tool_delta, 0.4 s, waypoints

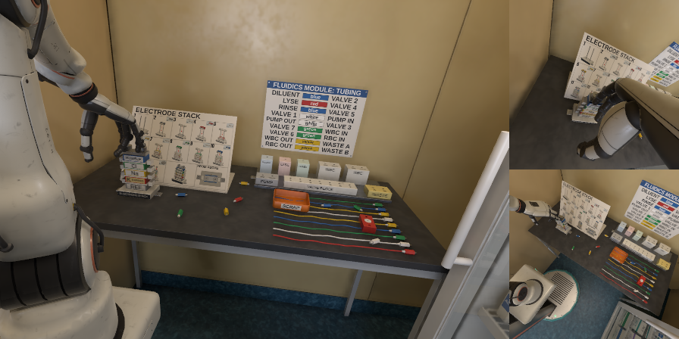R -425 314 792, -11 99 1, 44 4 90, 80, tips 21 6 177, 30 129 178, 6 86 178, -18 147 173, -39 144 148. Base. Camera 500, 3 39 92, 100 -9 0

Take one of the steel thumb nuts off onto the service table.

R499499482500500499478t500518500i500481500m500507500r500481500l500481508 B500500500
